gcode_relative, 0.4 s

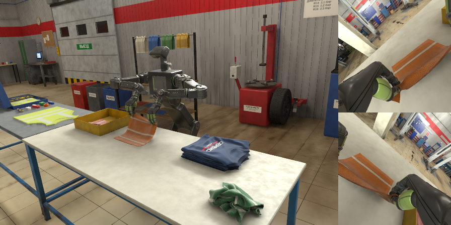R 453 13 156, 4 0 -100, 100 4 4, 0, tips 13 45 123, 22 55 126, 4 57 126, -13 49 122, -27 51 110. L 459 232 127, 4 0 -100, -100 5 -4, 1, tips 14 -34 124, 21 -49 125, 6 -51 127, -12 -47 122, -27 -49 109. Base. Camera 1699 1511 729, -72 -64 -29, -65 76 -6

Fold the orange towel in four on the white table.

T1 G91 G1 X-22.6 Y0.2 Z-18.5 A-0.1 B2.1 C0.0 S0.0
T1 M100 (middle) -0.7 -0.9 0.1
T2 G91 G1 X-23.2 Y-0.6 Z-18.4 A-0.2 B2.1 C0.0 S0.0
